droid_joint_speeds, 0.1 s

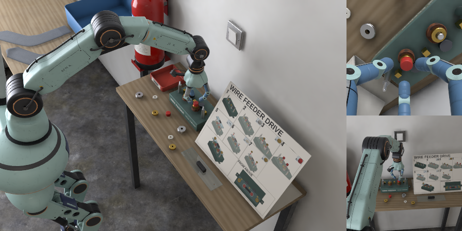R joints 11 43 69 1 60 -33, 595 -119 123, 0 0 -100, 93 36 0, 36, tips 0 -26 146, 22 13 146, -22 13 147. Torso joints 269. Base. Camera -75 -1178 1361, 32 60 -73, 88 -47 1

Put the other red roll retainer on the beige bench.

[0.00, 0.19, -0.11, 0.02, -0.05, -0.03, 0.74, 0.000, 0.000, 0.000, 0.000, 0.000, 0.000, 0.000, 0.000, 0.000, 0.000, 0.000, 0.000, 0.00]
